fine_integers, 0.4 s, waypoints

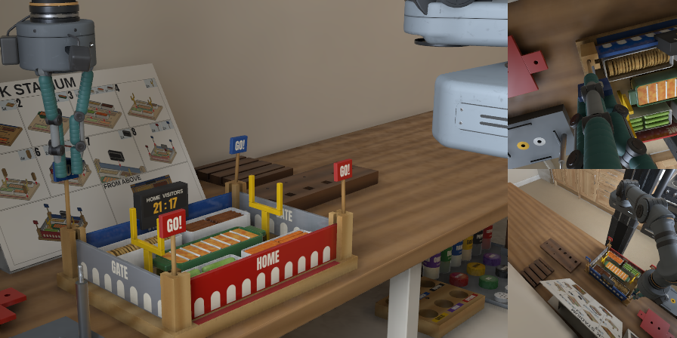R 567 425 183, 0 0 -100, 49 -87 0, 13. Base. Camera -331 953 456, 68 -68 -27, -71 -71 0
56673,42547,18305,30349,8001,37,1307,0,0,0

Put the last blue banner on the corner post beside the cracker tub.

56612,42472,17380,30356,8009,51,1009,0,2,0
